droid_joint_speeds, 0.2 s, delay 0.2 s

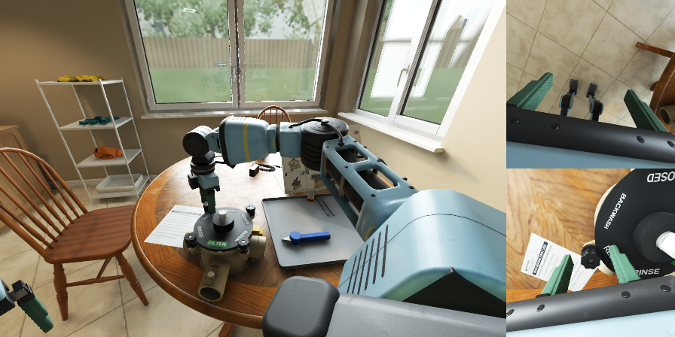R joints -42 126 70 79 101 -84 137, 583 -409 890, 0 0 -100, -91 41 0, 56. L joints 126 14 -85 84 94 -96 70, 538 30 928, 0 0 -100, 0 -100 0, 110. Torso joints 340. Base. Head -56 27. Camera 187 -76 1270, 50 -74 -45, -83 -56 0

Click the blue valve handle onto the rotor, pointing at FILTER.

[0.19, -0.07, 0.01, 0.08, 0.05, -0.18, -0.03, 0.47, 0.00, 0.00, 0.00, 0.01, 0.00, 0.00, 0.01, 0.00, 0.000, 0.000, 0.000, 0.00, 0.00, 0.00]
